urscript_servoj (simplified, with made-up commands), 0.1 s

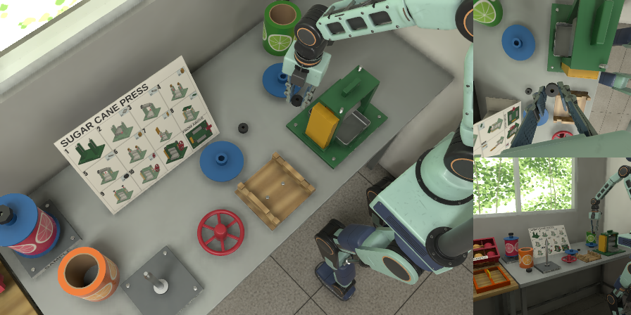R joints -20 18 -4 119 2 44 -99, 424 115 986, 1 0 -100, -91 -41 -1, 29. Torso joints 387. Base. Camera 42 625 1982, 32 -25 -91, -63 -78 -1
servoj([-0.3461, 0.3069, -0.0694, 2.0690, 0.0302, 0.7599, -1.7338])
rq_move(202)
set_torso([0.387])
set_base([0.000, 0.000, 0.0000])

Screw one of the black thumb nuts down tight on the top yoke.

servoj([-0.3054, 0.1702, -0.0526, 2.1622, 0.0149, 0.8205, -1.8708])
rq_move(216)
